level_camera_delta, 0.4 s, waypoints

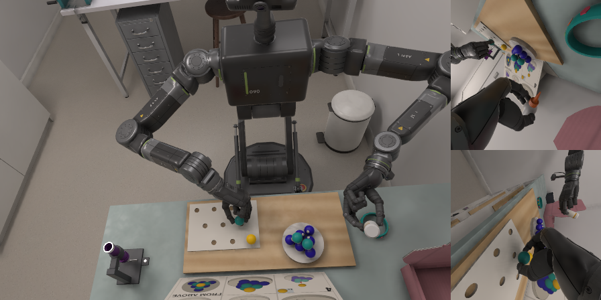R -67 881 340, 2 82 -57, 100 0 5, 14, tips 15 25 124, 16 65 125, 7 44 65, -10 41 58, -21 40 53. L 268 767 270, 1 -10 -100, 91 -41 4, 27, tips 15 -24 124, 23 -66 126, 7 -66 125, -10 -42 59, -21 -41 54. Base. Camera 930, -10 82 56, 99 13 0

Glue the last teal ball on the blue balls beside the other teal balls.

R555445485501518500486t501511497i501490497m500501498r500500499l500501499 L500500500500500500485t501494499i499505499m500501501r500500500l500501500 B500500500
